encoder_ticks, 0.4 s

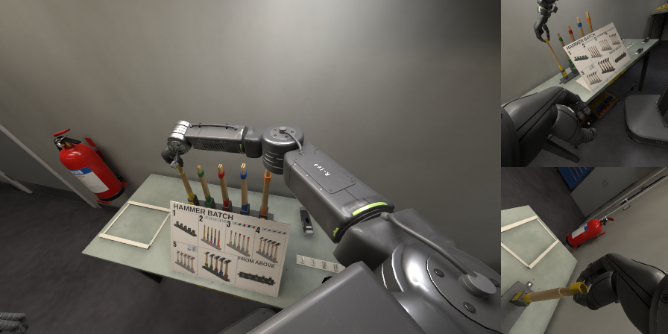R joints 85 10 -93 60 69 -47 6, 680 20 314, 20 -16 -97, 68 73 2, 13, tips 12 26 105, 20 51 106, 5 52 106, -9 36 47, -18 35 42. L joints 16 90 -44 87 136 -67 -70, 341 443 236, -34 -18 -92, -57 82 4, 23, tips 13 -21 105, 20 -58 105, 5 -57 105, -8 -34 55, -18 -33 49. Torso joints 808. Base. Head -25 44. Camera 128 -32 762, 65 -31 -70, -43 -90 0
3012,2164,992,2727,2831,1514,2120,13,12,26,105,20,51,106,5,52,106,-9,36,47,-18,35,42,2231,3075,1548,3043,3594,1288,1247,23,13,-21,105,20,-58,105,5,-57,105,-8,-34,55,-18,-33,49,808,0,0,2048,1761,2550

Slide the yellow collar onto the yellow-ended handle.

2998,2160,988,2719,2821,1527,2122,1,14,38,102,19,45,104,5,47,104,-9,35,47,-18,35,42,2231,3075,1548,3044,3594,1288,1247,23,13,-22,105,20,-58,105,5,-57,105,-8,-34,55,-18,-33,49,808,0,0,2048,1761,2550
